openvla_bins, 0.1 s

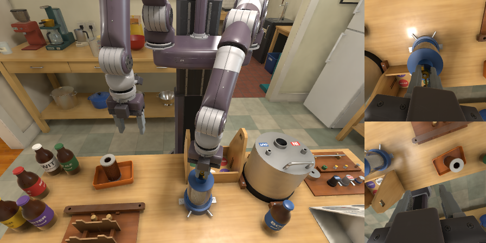R -165 23 560, -2 77 64, -100 -6 5, 58. L 66 170 561, -2 76 65, -97 -16 17, 17. Base. Camera 695, 2 -77 -64

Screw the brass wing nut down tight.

128 128 128 128 128 128 158 128 128 128 127 158 153 0 128 128 128
